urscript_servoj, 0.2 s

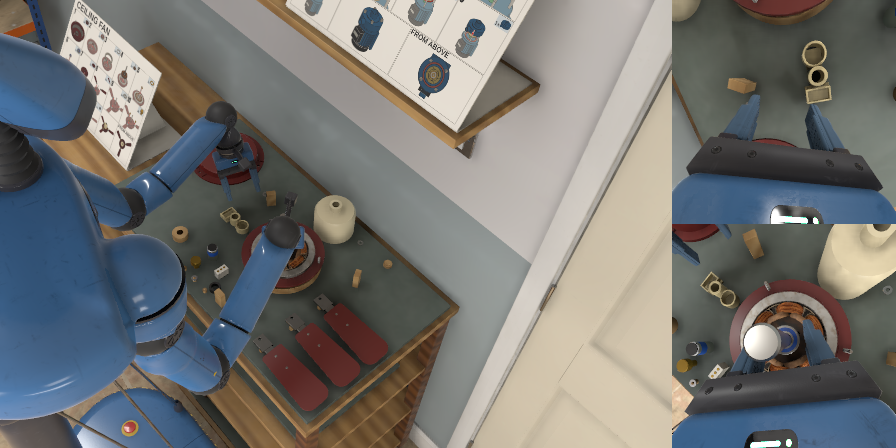R joints -21 11 103 16 -84 154, 546 27 895, 36 43 -83, 76 -65 0, 52. L joints 9 25 84 17 -109 64, 580 236 869, 3 -27 -96, -92 36 -13, 65. Torso joints 666. Base. Camera -131 -797 2284, 45 44 -78, 75 -66 6
servoj([-0.3648, 0.2004, 1.7995, 0.2756, -1.4711, 2.6849]) # right
rq_move(114) # right
servoj([0.1620, 0.4356, 1.4608, 0.2925, -1.8946, 1.1131]) # left
rq_move(79) # left
set_torso([0.666])
set_base([0.000, 0.000, 0.0000])

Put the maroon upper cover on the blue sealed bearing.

servoj([-0.3552, 0.2048, 1.8619, 0.2788, -1.5379, 2.6947]) # right
servoj([0.2074, 0.4540, 1.4322, 0.3238, -1.8826, 1.2090]) # left
rq_move(65) # left
set_base([0.000, 0.000, -0.0006])
